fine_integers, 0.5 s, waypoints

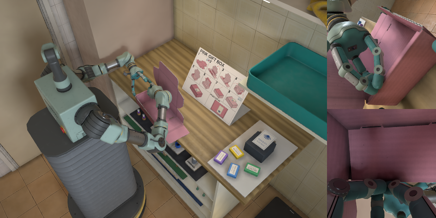R 532 79 877, 23 84 -49, -77 46 44, 0, tips 0 -1 137, -4 8 145, -10 -2 147. L 502 106 894, -13 -94 -31, -84 27 -47, 142, tips 0 81 147, 71 -41 147, -72 -41 147. Base. Camera -184 -1024 2191, 38 53 -76, 77 -63 -5
53152,7898,87724,-8696,21066,10651,0,0,-106,13655,-380,812,14528,-1023,-220,14670,50203,10596,89443,9344,-19034,12738,14210,0,8145,14663,7095,-4135,14654,-7168,-4110,14659,0,0,0

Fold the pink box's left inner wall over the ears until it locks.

53043,7738,86503,-8773,21245,10525,0,0,-1299,14446,-575,-282,14203,90,-25,14256,47879,11189,89245,10004,-20406,11556,11105,0,6558,14687,5279,-3000,14691,-5188,-3067,14696,4,4,3
